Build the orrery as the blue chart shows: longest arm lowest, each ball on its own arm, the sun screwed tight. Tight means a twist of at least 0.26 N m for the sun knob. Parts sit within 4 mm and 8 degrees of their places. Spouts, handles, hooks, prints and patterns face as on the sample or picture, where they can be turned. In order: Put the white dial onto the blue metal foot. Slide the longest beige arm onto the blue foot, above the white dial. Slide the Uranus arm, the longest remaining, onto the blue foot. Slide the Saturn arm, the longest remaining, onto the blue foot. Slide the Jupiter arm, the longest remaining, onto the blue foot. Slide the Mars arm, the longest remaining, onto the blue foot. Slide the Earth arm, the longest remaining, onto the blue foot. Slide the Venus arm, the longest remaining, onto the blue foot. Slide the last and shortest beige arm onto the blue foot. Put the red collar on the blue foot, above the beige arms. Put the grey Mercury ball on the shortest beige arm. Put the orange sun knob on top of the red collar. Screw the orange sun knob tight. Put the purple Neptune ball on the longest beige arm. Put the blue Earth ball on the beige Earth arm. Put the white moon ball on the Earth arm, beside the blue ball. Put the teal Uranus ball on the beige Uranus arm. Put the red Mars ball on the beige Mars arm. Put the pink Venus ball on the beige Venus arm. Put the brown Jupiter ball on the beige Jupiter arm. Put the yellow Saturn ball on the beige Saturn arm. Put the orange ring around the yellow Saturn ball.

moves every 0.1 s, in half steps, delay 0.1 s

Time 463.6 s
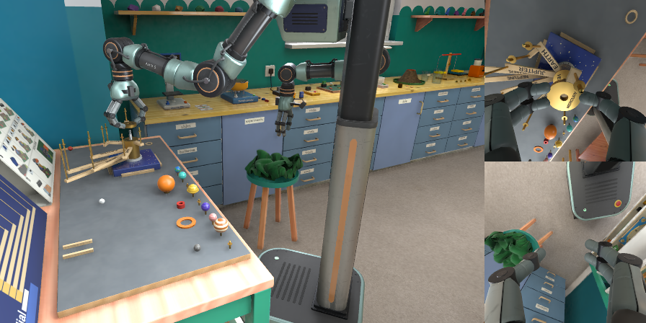C523 R546606589501600503453503412059t500461646i512538646m488538646e620532562 L410581512500600500566500575038t500528630i512473631m488472631e483536484

L500518500
L501518498
L503522499
L503528499
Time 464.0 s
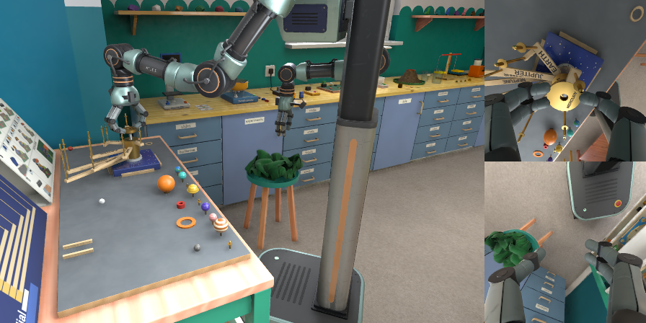C523 R546606589501600503453503412059t500461646i512538646m488538646e620532562 L410585512500600500567500574038t500528630i512473631m488472631e484536483

L503528499
L501522498
L501514498
hold
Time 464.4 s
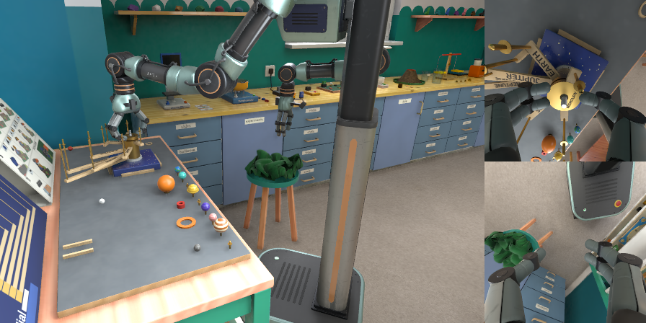C523 R546606589501600503453503412059t500461646i512538646m488538646e620532562 L410591512500600499567500574038t500528630i512473631m488472631e484536483

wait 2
Lt500487494i500510496m500511496
Lt500495498i500503499m500504499
Lt500501500i500499500m500499500
Lt500502500i500498500m500498500
Lt500503500i500497500m500497500
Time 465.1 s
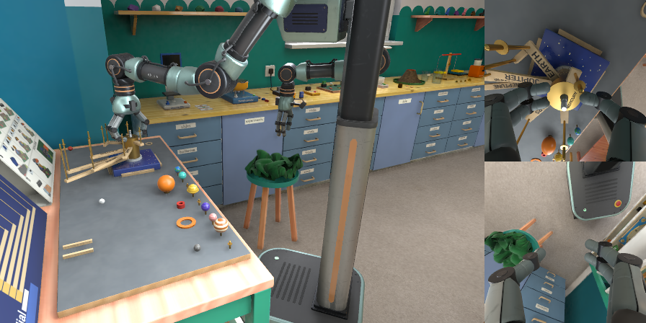C523 R546606589501600503453503412059t500461646i512538646m488538646e620532562 L410591512500600499567500574041t500529630i512472631m488471631e484536483

Li500497500
Lt500502500
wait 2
L503488499
L503478499
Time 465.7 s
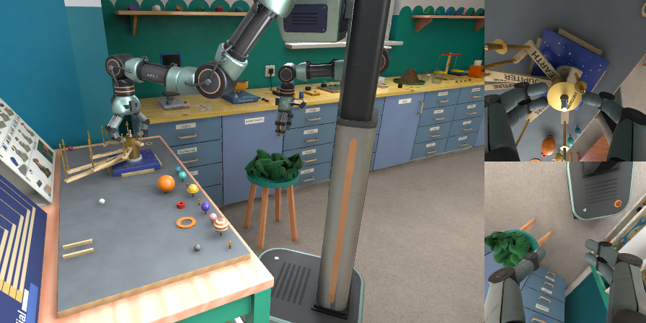C523 R546606589501600503453503412059t500461646i512538646m488538646e620532562 L410591512500600500567500574047t500532630i512469631m488468631e484536483

L501470498
L501464498
L502444492502498501500
L505432484500496500500
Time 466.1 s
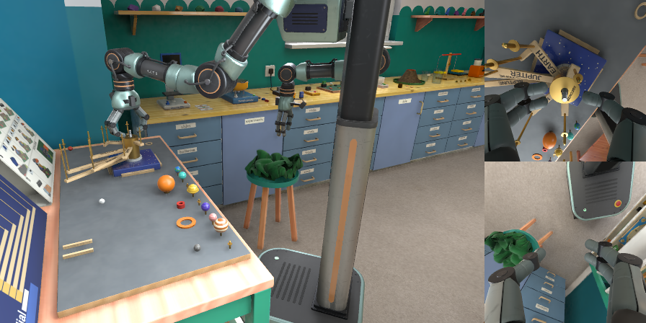C523 R546606589501600503453503412059t500461646i512538646m488538646e620532562 L410585512500600500567500574047t500532630i512469631m488468631e484536483

L509442473500494500500
L509464466500492500500t500497500i500504500m500504500
L511484462500492500500t500490500i500510500m500511500
L511494460500490500500t500496499i500505499m500505499
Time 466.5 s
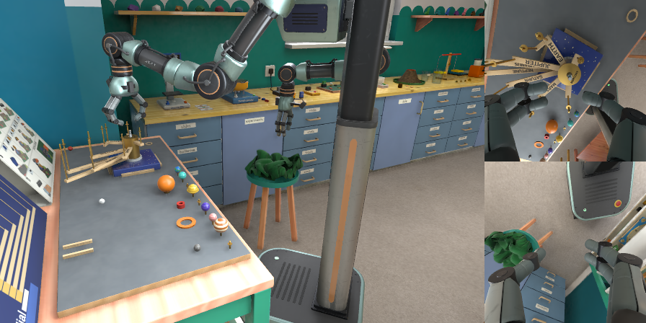C523 R546606589501600503453503412059t500461646i512538646m488538646e620532562 L412575506499600500563500577043t500531630i512470631m488470631e484537479

L517500442500486500500t500498500i500502500m500502500
L520498425500482500500t500498500i500504500m500504500
L521500424500482500500
L518498436501484498500t500497500
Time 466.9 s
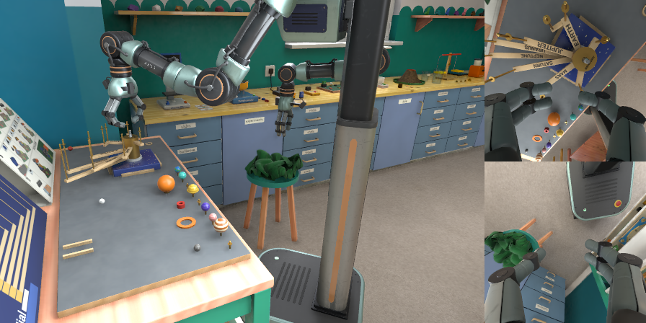C523 R546606589501600503453503412059t500461646i512538646m488538646e620532562 L415575494499600500555501583032t500525630i512476631m488476631e487541466

L513500452499488497500t500497498i500503499m500503499
L509506466498492499500t500492496i500507497m500507497
L508526472500494500500t500500499i500501500m500501500
L508544472500492500500t500501501i500498501m500498501
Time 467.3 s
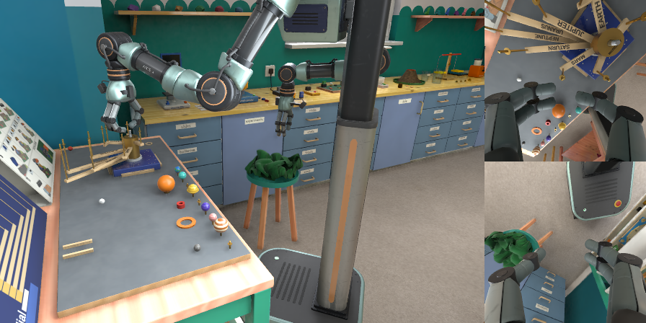C523 R546606589501600503453503412059t500461646i512538646m488538646e620532562 L417575485500600500549500587023t500521628i512481630m488481630e488541460

L508546479t500503502
L506536490
L504518498
hold
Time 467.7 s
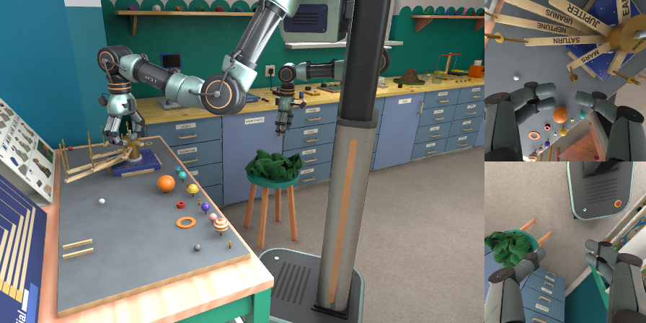C523 R546606589501600503453503412059t500461646i512538646m488538646e620532562 L418584481500600500546500589026t500522629i512479630m488479630e491542456

hold
hold
B500499501
B501494509
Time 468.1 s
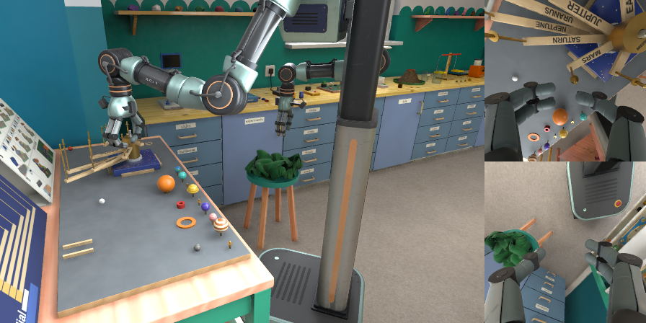C523 R546606589501600503453503412059t500461646i512538646m488538646e620532562 L418585481500600500546500589026t500522629i512479630m488479630e491542456

B503483524
B507470541
B510459556
B512453566
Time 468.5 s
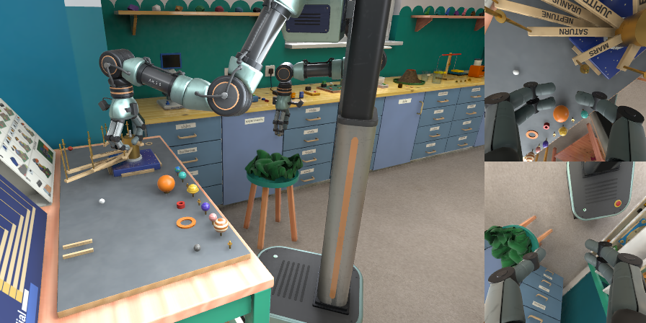C523 R543606593501600504458504409059t500461646i512538646m488538646e618532571 L421585477500600500540500592026t500522629i512479630m488479630e496542458

B512449572
B513449572
B512452568
L499500497 B510458559
